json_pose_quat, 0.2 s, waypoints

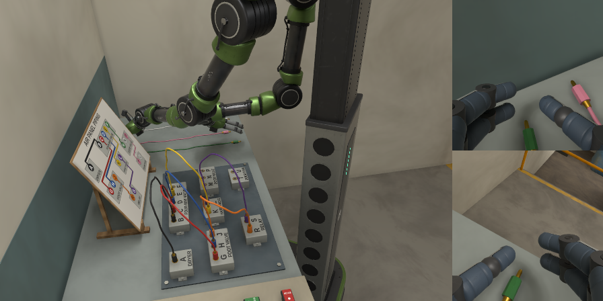R 326 -191 69, -57 -63 -53, -82 43 38, 23, tips 0 -21 146, 12 19 146, -12 19 147. L 779 101 69, 72 45 -53, 28 -88 -37, 22, tips 0 20 145, 12 -19 147, -12 -19 147. Base. Camera -290 1003 822, 42 -73 -54, -88 -46 -6
{"right": {"position": [0.326, -0.191, 0.069], "rotation": [0.476, 0.527, -0.699, 0.090], "gripper": 0.023, "thumb": [0.000, -0.021, 0.146], "index": [0.012, 0.019, 0.146], "middle": [-0.012, 0.019, 0.147]}, "left": {"position": [0.779, 0.101, 0.069], "rotation": [0.236, -0.873, -0.047, -0.423], "gripper": 0.022, "thumb": [0.000, 0.020, 0.145], "index": [0.012, -0.019, 0.147], "middle": [-0.012, -0.019, 0.147]}, "base": [0.000, 0.000, 0.000]}

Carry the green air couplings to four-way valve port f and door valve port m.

{"right": {"position": [0.327, -0.190, 0.067], "rotation": [0.477, 0.528, -0.697, 0.092], "index": [0.012, 0.019, 0.147]}, "left": {"position": [0.777, 0.101, 0.067], "gripper": 0.023, "thumb": [0.000, 0.021, 0.145], "middle": [-0.012, -0.020, 0.147]}}
